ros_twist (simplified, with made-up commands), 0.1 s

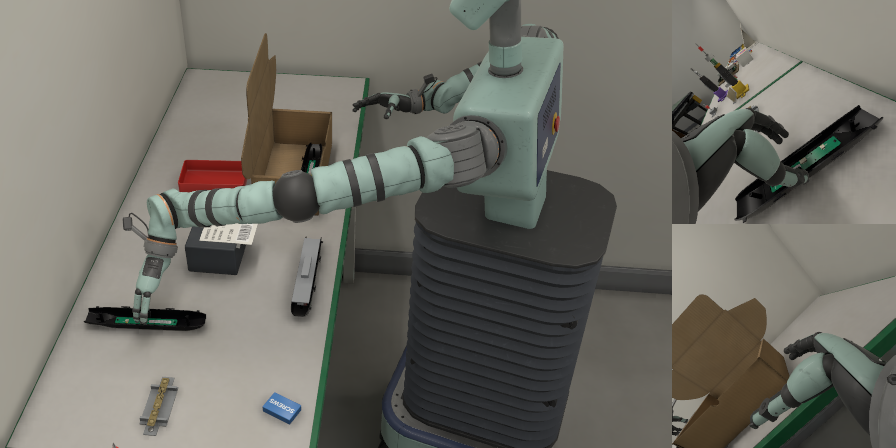R 412 -251 90, 29 96 -1, 95 -29 -9, 81, tips 13 -10 103, 18 89 104, 3 90 105. L 601 548 53, 21 7 -98, 33 -94 0, 51, tips 13 -7 105, 18 -71 106, 3 -71 106. Base. Camera -206 1516 1270, 29 -71 -64, -93 -38 0

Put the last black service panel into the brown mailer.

right_twist: {linear: {x: 0.000, y: 0.000, z: 0.000}, angular: {x: 0.00, y: 0.00, z: 0.00}}
right_gripper: {position: 0.081}
right_thumb: {thumb_x: 0.000, thumb_y: 0.000, thumb_z: 0.000}
right_index: {index_x: 0.000, index_y: 0.000, index_z: 0.000}
right_middle: {middle_x: 0.000, middle_y: 0.000, middle_z: 0.000}
left_twist: {linear: {x: 0.007, y: 0.007, z: -0.075}, angular: {x: 0.00, y: 0.00, z: 0.00}}
left_gripper: {position: 0.056}
left_thumb: {thumb_x: 0.000, thumb_y: 0.000, thumb_z: 0.000}
left_index: {index_x: 0.000, index_y: 0.000, index_z: 0.000}
left_middle: {middle_x: 0.000, middle_y: 0.000, middle_z: 0.000}
cmd_vel: {linear: {x: 0.000, y: 0.000}, angular: {z: 0.00}}
